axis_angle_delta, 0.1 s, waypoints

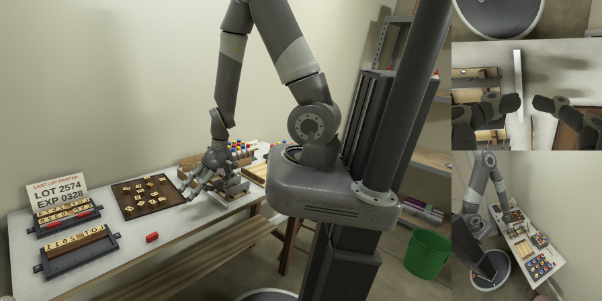R 346 -125 65, 5 4 -100, 69 72 6, 14, tips 0 -20 158, 30 123 158, 0 18 160, -30 125 157. Base. Camera 186 667 571, 15 -91 -39, -98 -18 6

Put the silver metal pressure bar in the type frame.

position: -0.6 -0.7 -0.3; rotation: -0.02 0.01 1.00 3.6; gripper: 1.4; thumb: 0.0 0.0 0.0; index: 0.0 0.2 -0.2; middle: 0.0 0.0 0.0; ring: 0.0 0.0 0.0
base: 0.0 0.0 0.0
